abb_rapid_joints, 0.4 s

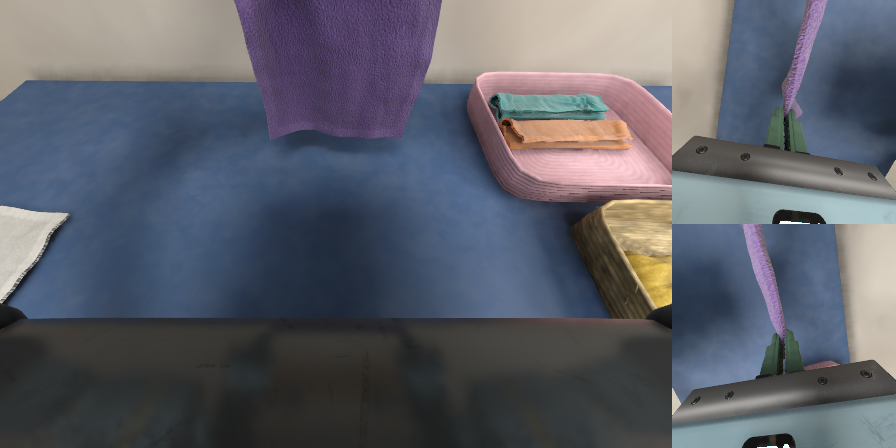R joints 146 25 -71 76 -79 102 -33, 578 -116 317, 21 25 -95, 98 -3 21, 5. L joints 146 26 -73 76 102 -102 -34, 578 114 317, 21 -24 -95, -98 -2 -21, 4. Torso joints 292. Base. Head 0 61. Camera 214 -1 374, 48 0 -88, 0 -100 0
T_ROB_R: MoveAbsJ [145.5,25.4,-70.9,75.7,-78.6,102.4,-33.4], vmax, fine, tool0;
T_ROB_R: g_MoveTo 5.4;
T_ROB_L: MoveAbsJ [146.5,25.5,-72.6,75.7,102.3,-101.6,-33.7], vmax, fine, tool0;
T_ROB_L: g_MoveTo 4.1;
Set_torso [291.7];
Set_base [0.0,0.0,0.0];
Set_head [0.0,61.1];

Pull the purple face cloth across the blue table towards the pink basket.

T_ROB_R: MoveAbsJ [145.6,25.3,-71.0,75.6,-78.7,102.5,-33.4], vmax, fine, tool0;
T_ROB_R: g_MoveTo 7.0;
T_ROB_L: MoveAbsJ [146.5,25.6,-72.6,75.7,102.3,-101.7,-33.9], vmax, fine, tool0;
T_ROB_L: g_MoveTo 0.0;
Set_base [0.0,-7.9,-0.2];
